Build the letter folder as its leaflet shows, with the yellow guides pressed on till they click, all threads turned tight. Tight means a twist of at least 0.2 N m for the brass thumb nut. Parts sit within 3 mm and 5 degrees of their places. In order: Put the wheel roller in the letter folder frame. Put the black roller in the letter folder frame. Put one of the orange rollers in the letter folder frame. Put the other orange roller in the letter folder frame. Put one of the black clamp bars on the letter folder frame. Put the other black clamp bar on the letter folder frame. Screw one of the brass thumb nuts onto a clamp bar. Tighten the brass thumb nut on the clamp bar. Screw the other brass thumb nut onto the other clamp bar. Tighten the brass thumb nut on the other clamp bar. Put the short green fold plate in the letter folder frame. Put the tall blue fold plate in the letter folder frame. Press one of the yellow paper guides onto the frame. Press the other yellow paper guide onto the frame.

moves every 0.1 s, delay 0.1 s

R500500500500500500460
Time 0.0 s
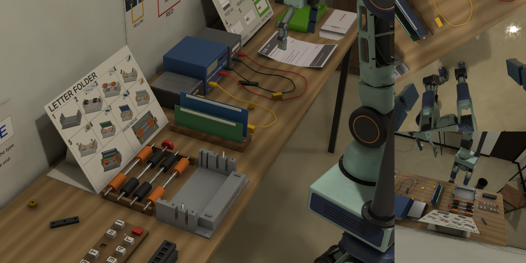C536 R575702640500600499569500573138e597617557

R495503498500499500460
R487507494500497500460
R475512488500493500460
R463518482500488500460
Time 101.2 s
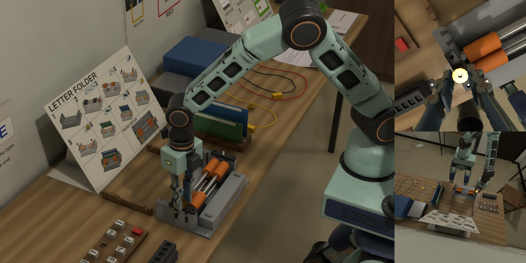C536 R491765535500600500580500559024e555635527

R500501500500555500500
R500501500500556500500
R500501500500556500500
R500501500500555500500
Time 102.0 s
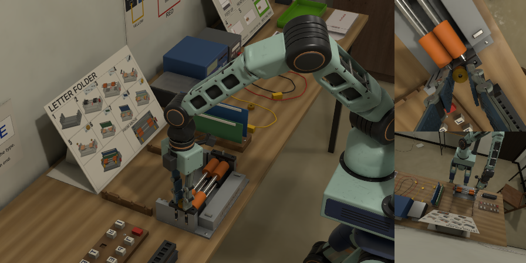C536 R491765535500600500552500414024e555640511

hold
R500501499501502500500
hold
hold
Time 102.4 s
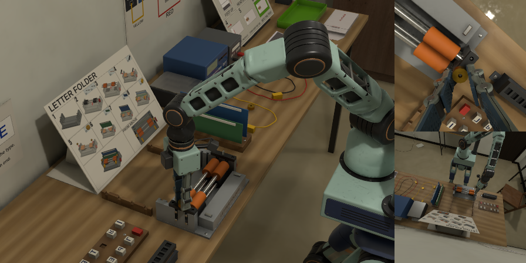C536 R491765535500600500544500410024e555641509

R500501500500505500500
R500501500500509500500
R500501500500507500500
hold
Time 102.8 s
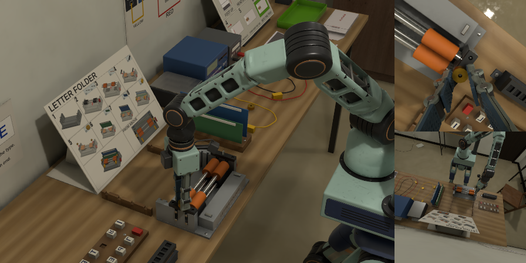C536 R490765535500600500537500407024e555641509

R501501500500502500500
hold
R501501500500501500513
hold
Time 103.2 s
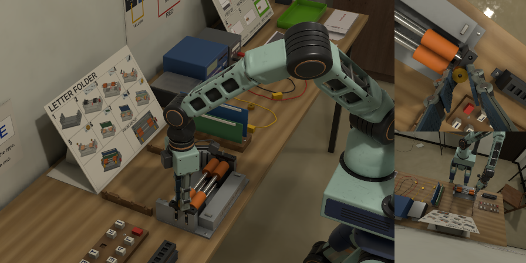C536 R491765535500600500536500407027e555641509

R500501500500501500500
R499500500
hold
hold
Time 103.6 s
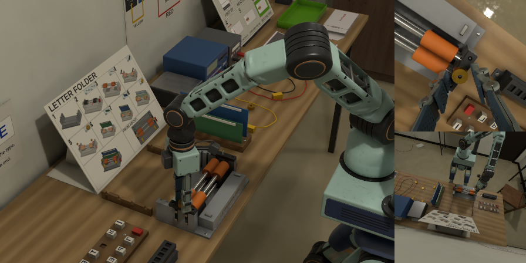C536 R491765535500600500535500406038e555642508

hold
R500490500500499500500
R502480504500497500500
R509481521500493500500
R516487540500489500500
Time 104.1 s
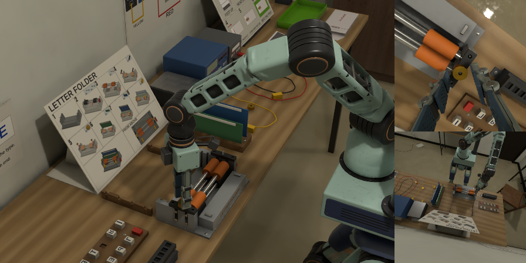C536 R491760537500600500539500408038e558638511

R519491551500487500500
R521493554500486500500
R521495554500484499500
R521495555501482499500
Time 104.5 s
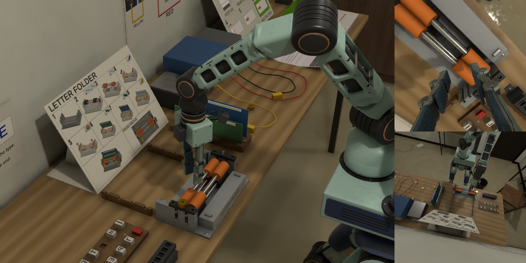C536 R500756559500600500557500418038e560632525

R521495554501481500500
R522494554501480500500
R522494555501479500500
R522495554500478499500
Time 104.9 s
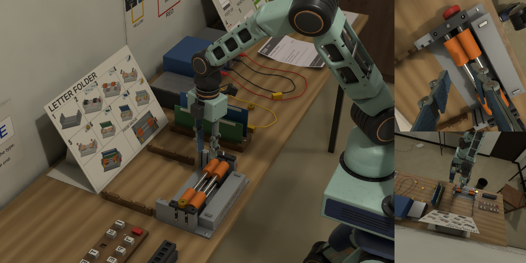C536 R509753583500600500578500438038e562629539

R521495554500477499500
R521494555501477500500e501501528
R522494555501477500500e501502528
R522495555501476500500e502504530
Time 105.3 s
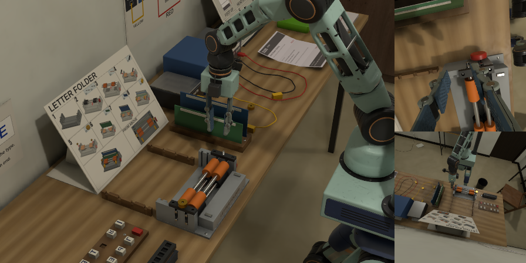C536 R518751603500600500593500464038e562629549

R521496555501477500500
R521496554501477500500
R522498554500477500500
R522502554500477500500
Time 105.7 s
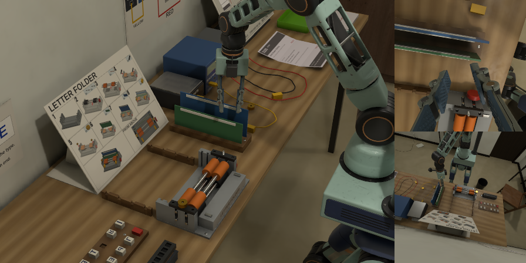C536 R528749631500600500600500504038e563632567

R521510553501478500500
R520517551501479500500
R520524550501480500500
R518528547501482500500
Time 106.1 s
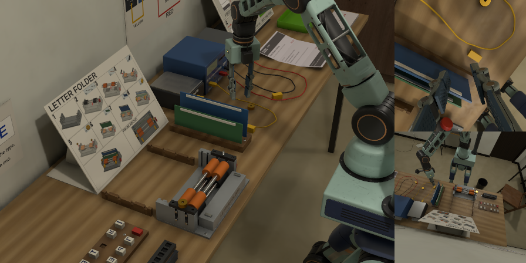C536 R538755654500600499593500536038e564641585

R518529546501484500500
R517528544501486501500
R515525539501489501500
R512521532502492500500
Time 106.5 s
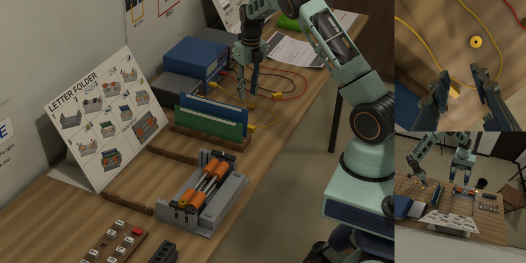C536 R545766671500600499584500555038e565651599

R508514522502495500500
R504509513501497500500
R502504506
hold
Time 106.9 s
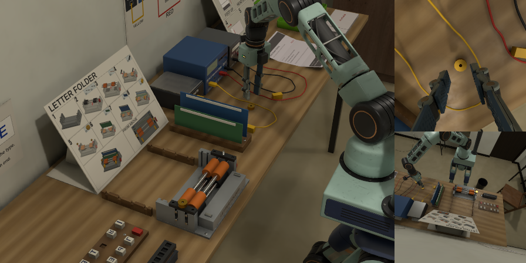C536 R549773682500600499578500562038e568660608

hold
hold
R500506500500504501508
R499514499500509501500
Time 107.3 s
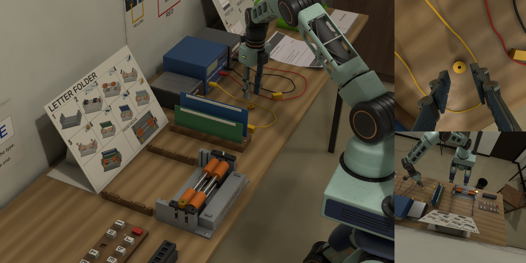C536 R549773682500600500579500562038e568660608

R500521498500511500500
R499522498500511500500
R500519499500507500500
R500514500
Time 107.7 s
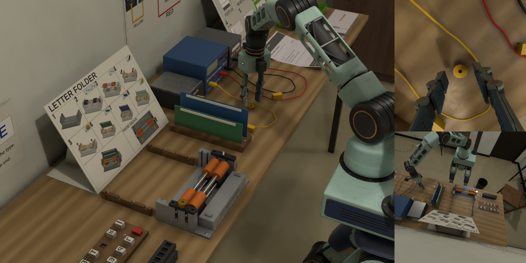C536 R549782681500600500587500549046e566665609

R499507500
hold
R500500500
hold
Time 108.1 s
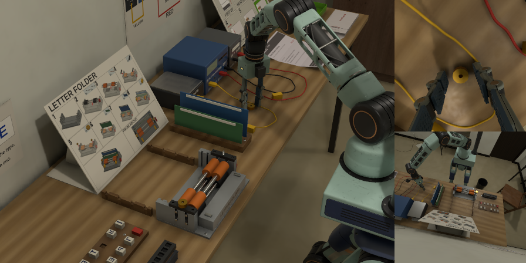C536 R549784681500600500588500548046e565666610

R500500500500500500460
R500500500500500500460
R500500500500500500460
R500500500500500500464
hold
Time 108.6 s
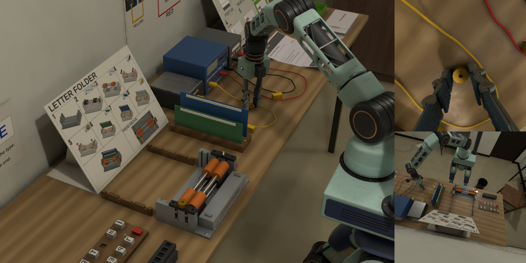C536 R549784682500600500588500548025e565666610

hold
hold
hold
R500490500500497500500
R500479499500492500500e500488493
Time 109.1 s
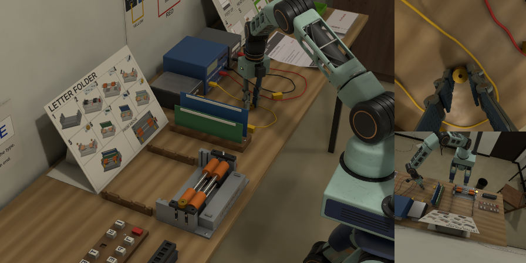C536 R549784681500600500587500549024e566665609

R499469495500481500500
R496465488500469500500
R493463476500461499500
R489464464500457499500
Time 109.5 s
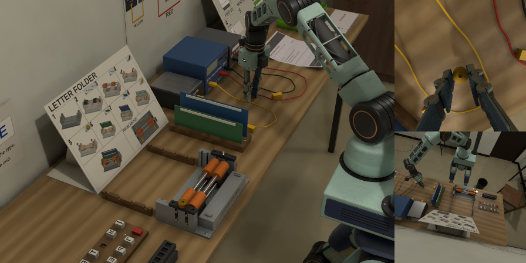C536 R548770678499600501565500576024e569653603

R487468461500456499500
R488473463500455499500
R489476466499455499500
R489477467499455500500
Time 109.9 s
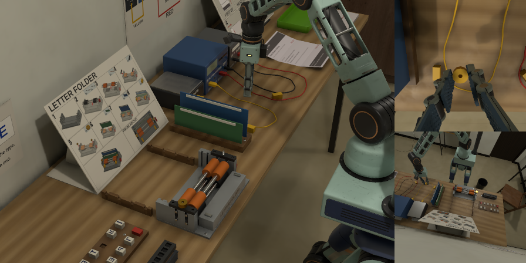C536 R543758663500600501511499599024e573641594

R490479467499455500500
R491482467500455499500
R490486467500454499500
R489490466499455499500
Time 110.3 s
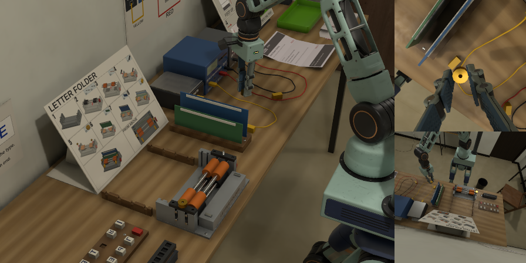C536 R538748647500600501438499578024e581630584

R489494466499455500500
R489497465500455500500
R488500464500455500500
R488502463499455499500
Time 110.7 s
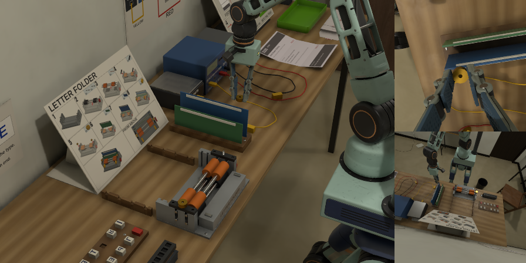C536 R533746631500600501402499521024e584626579

R488505462499455499500
R488507461500455500500
R487509459500455500500
R486511457500457500500
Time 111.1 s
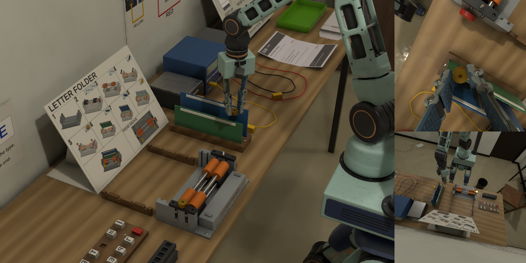C536 R528749615500600500412501453024e585625575

R485514455499461500500
R486516456499466500500
R490516466500472500500e493505506
R493514478500477500500e497507513
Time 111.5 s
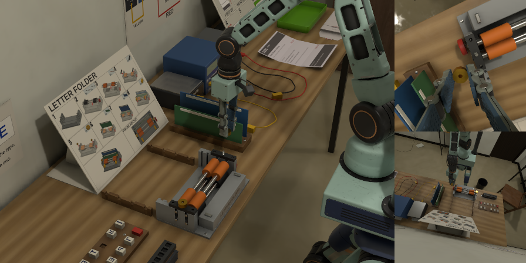C536 R522755596501600500451501413024e582626575

R496511489499484500500e499507515
R498508496499490500500e500506512
R500505499e500503507
hold
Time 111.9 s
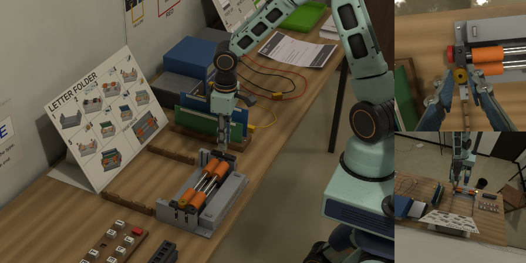C536 R520760591501600500472500404024e581628580

hold
hold
R500504499
R501508498501500500500e498503505
R501509499e498505507
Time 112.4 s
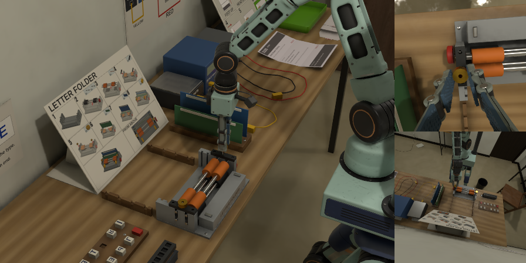C536 R520761591501600500471501404024e581629581

R500507500e499504507
R500504500
R500502500
hold
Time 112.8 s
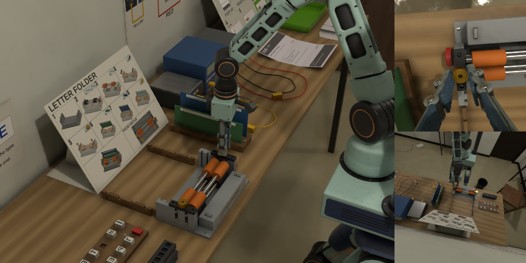C536 R520763591501600501471501404024e580630583

hold
R500501500500523501500
R500501500500547501500
R500501500500556500500
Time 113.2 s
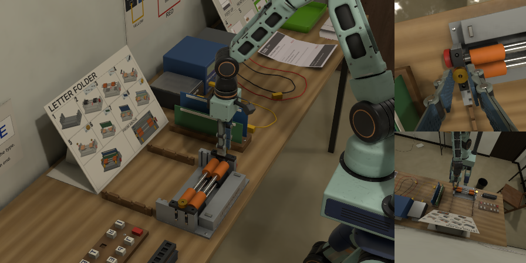C536 R520763591500600501440501420024e579629580

R500501501500556500500
R500501501500556501500
R501501501500555501500
R501501501500556500500
